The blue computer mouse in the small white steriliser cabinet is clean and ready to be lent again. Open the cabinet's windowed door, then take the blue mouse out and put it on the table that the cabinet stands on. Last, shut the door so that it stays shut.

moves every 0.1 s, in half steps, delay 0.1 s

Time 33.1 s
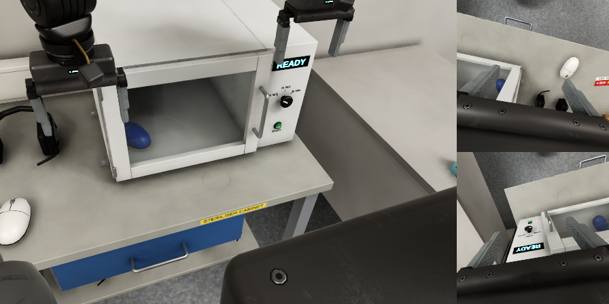C543 R542586412500600500407500463110e593504377 L448602372500600500407500463110e430516315

hold
R500498500
L500498500
Re500504496 Le501504498
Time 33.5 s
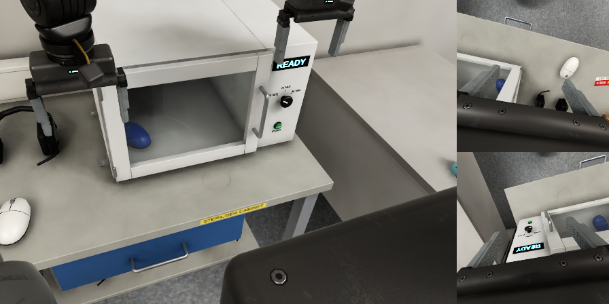C543 R542585412500600500407500463110e593504377 L448602372500600500407500463110e430516315

Re498510493 Le504508495
Re497514490 Le504512495
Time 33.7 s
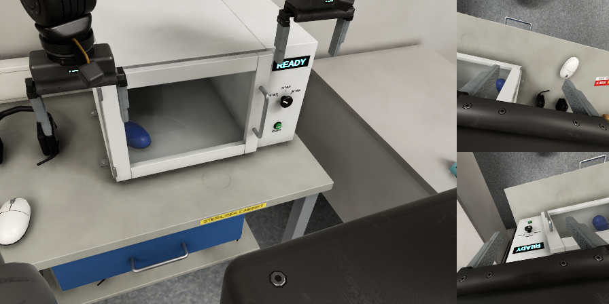C543 R542586412500600500407500463110e593504377 L448602372500600500407500463110e430516315

Re496512488 Le507510494
Re494514487 Le507514494
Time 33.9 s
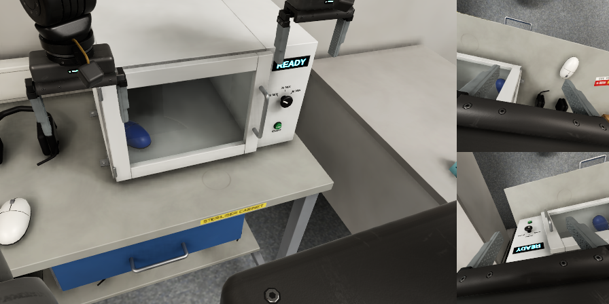C543 R542586412500600500407500463110e593505376 L448602372500600500407500463110e430517314

R501498498e493518485 Le509516493
Re491520484 Le509518493
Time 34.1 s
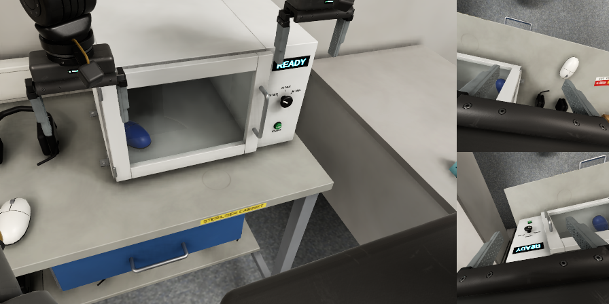C543 R542586412500600500407500463110e592506375 L448602372500600500407500463110e431519314

Re490522481 Le511518493
Re488522481 Le513518494
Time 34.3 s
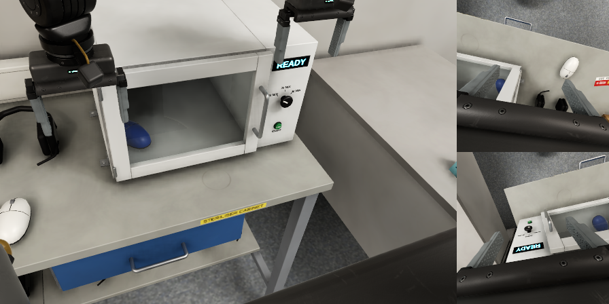C543 R542585412500600500407500463110e592508373 L448602372500600500407500463110e432520313

Re486524480 Le513520494
Re484524479 Le513520494
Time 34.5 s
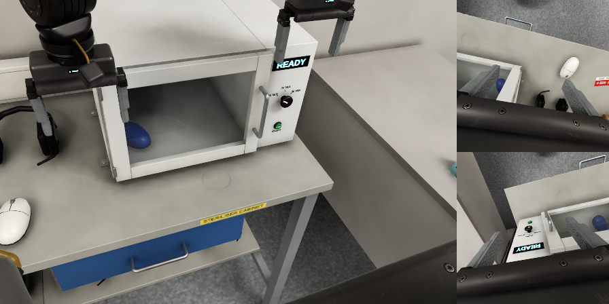C543 R542585412500600500407500463110e591511372 L448602372500600500407500463110e433522312

R500500500e484524479 Le515520495
Re482524479 Le515520493
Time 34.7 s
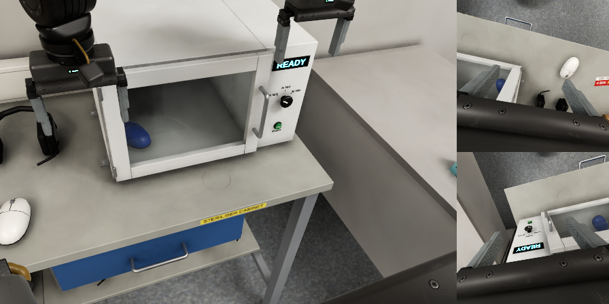C543 R542585412500600500407500463110e589513370 L448602372500600500407500463110e434524312

Re481526478 Le517520496
Re480524480 Le517520496
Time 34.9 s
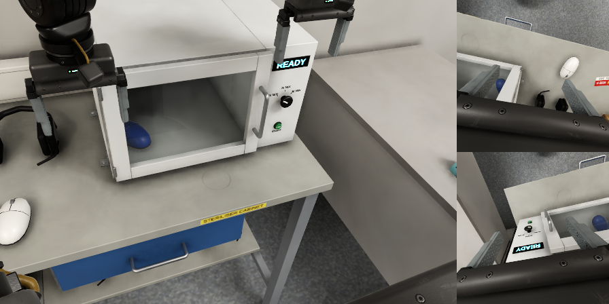C543 R542585412500600500407500463110e588515368 L448602372500600500407500463110e435526311

Re481522482 Le516518497
Re484518486 L500500500e512514496
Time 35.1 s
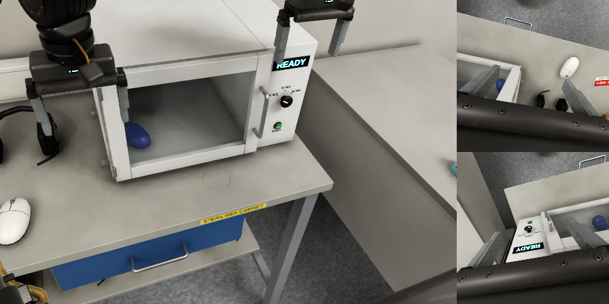C543 R542585412500600500407500463110e586518366 L448602372500600500407500463110e437528311

R500502500e485516488 Le510512497
R500502500e489512489
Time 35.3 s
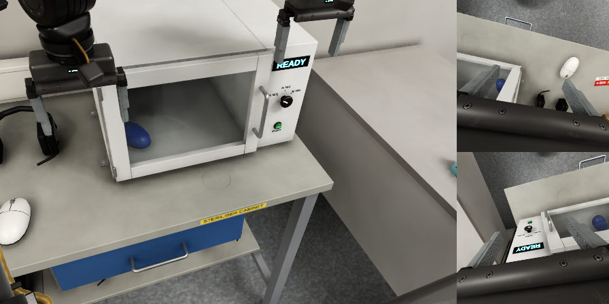C543 R542585412500600500407500462110e584519364 L448602372500600500407500463110e438529310

Re494508493
hold
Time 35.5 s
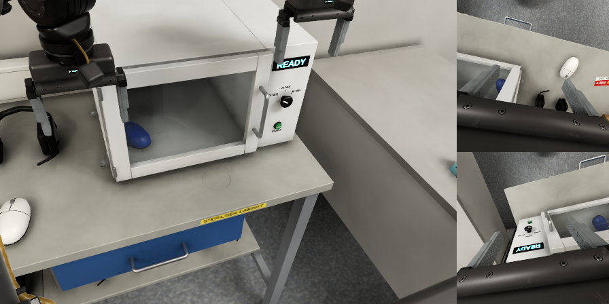C543 R542585412500600500407500463110e583521363 L448602372500600500407500463110e439530310

hold
R496506499504498501497 L501496498
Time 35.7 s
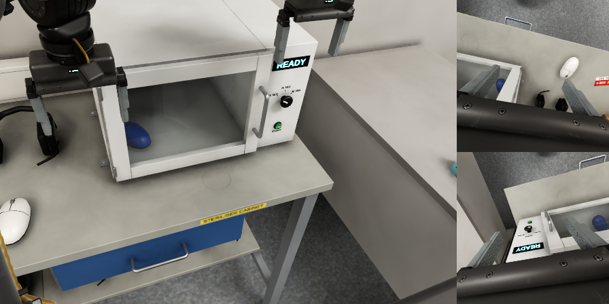C543 R542585412500600500407500463110e583521363 L448602372500600500407500463110e439531310

R488514498509496503500 L500490500e508486495
R474524497519492507487e552494509 L500476500e520474492
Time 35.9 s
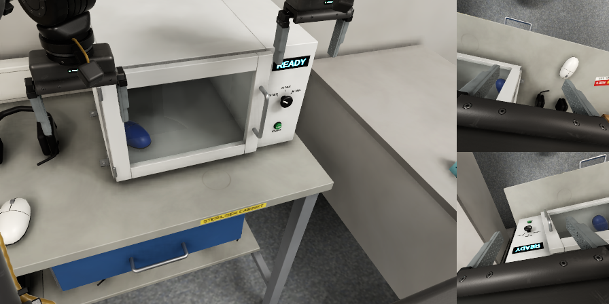C543 R541586412500600501408500462108e583521363 L448602372500600500407500463110e440531310

R461532496527490512479e559492507 L502466501e528466489
R453538493534488517500 L503456499e532462488
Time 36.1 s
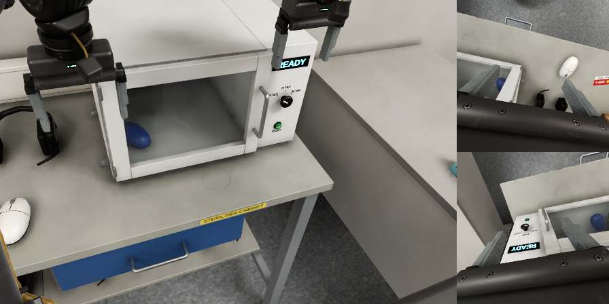C543 R539589412497600508409501459090e587521364 L448599372500600500407500463110e441528310

R452540491535488520487 L501452498e538462489
R462546494537486520500 L498450499e540462489
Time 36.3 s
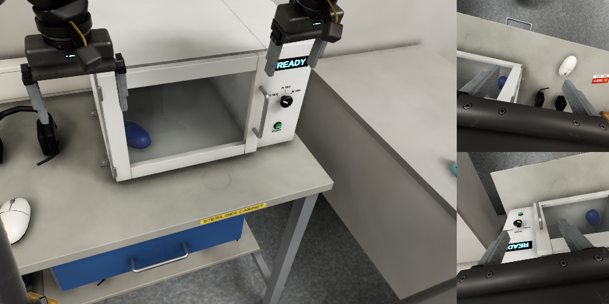C543 R534592411492598519410501456079e593520365 L448595372500600500407500463110e444525309

R475554497535486520485 L500452500e542466490
R497560501535486521500 L499454502e537472492
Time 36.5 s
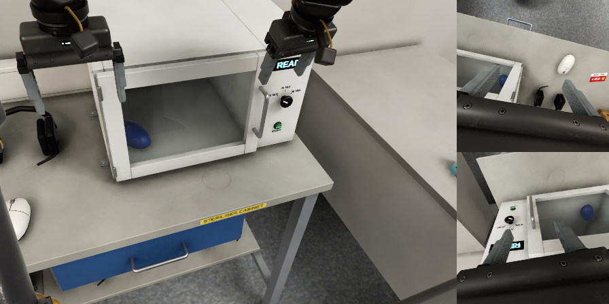C543 R531597410485594530412501452066e598522367 L448590371500600500407500463110e448521308

R516562504531486520493 L502460501
R521552506523490517500 L502468501
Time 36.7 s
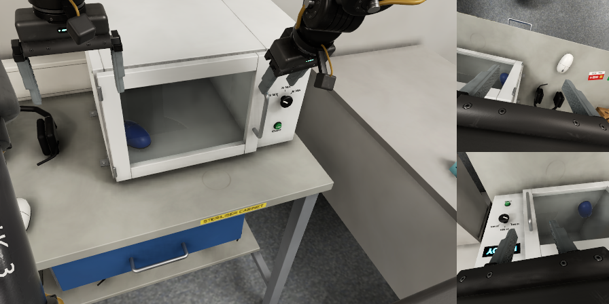C543 R531603410477589540414501448052e603524370 L448586372500600500407500463110e452518307

R518536504515494512500 L500478500
R508518501 L498490499
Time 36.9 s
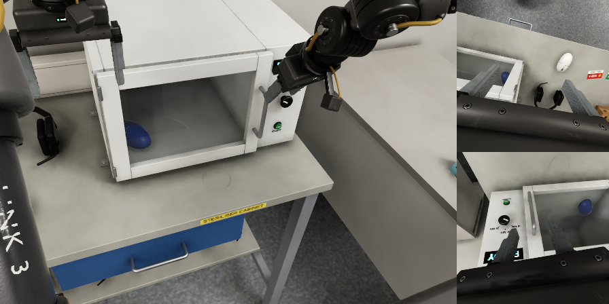C543 R533608411471584545416500446052e609528372 L448583372500600500407500463110e454517307

R503506499504498501500
hold
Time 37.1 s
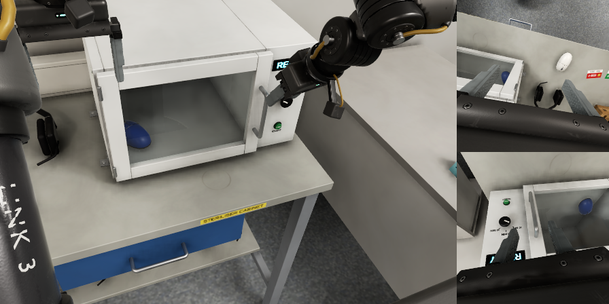C543 R534609411469583546416500445052e612530374 L448582372500600500407500463110e455516307

hold
hold
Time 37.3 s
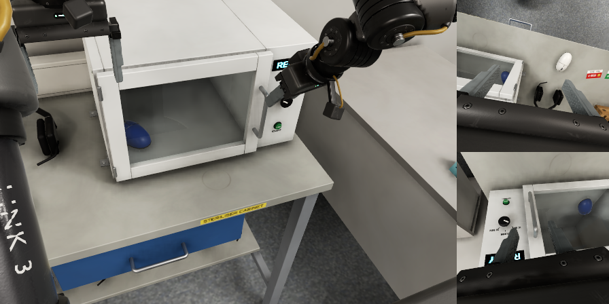C543 R533609411469583547417500445052e612530374 L448582372500600500407500463110e456516307

R499506504500500500476
R495512509
